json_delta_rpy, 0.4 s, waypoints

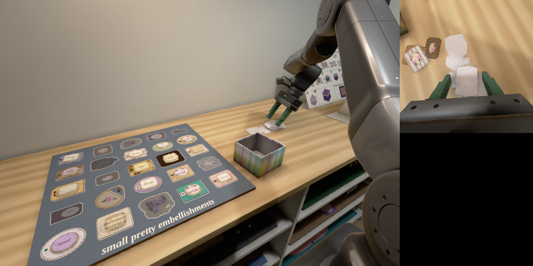R 602 -372 37, 16 47 -87, 95 -33 0, 67. Base. Camera 85 276 403, 77 -41 -49, -48 -88 -1

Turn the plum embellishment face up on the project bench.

{"arm": {"position": {"x": 0.1, "y": -0.1, "z": -16.3}}, "base": {"forward": 0.0, "left": 0.2, "turn_left": 0.0}}
